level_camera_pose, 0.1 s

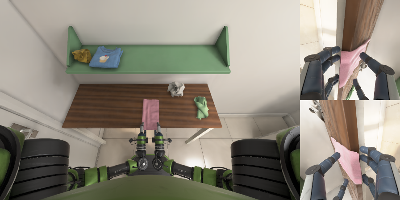R 55 811 262, -4 47 88, -6 88 -47, 47, tips 0 -33 146, 12 32 147, -12 31 147. L -50 813 262, 5 47 88, -6 -88 47, 47, tips 0 32 146, 12 -32 146, -12 -32 147. Base. Camera 1614, 0 85 52, 100 0 0
R514703316496547588494588453047t500500500i500500500m500500500 L488703315505547588494412547047t500500500i500500500m500500500 B500500500

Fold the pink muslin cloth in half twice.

R514700315496547588494588453047 L488701315i500500501m500500501
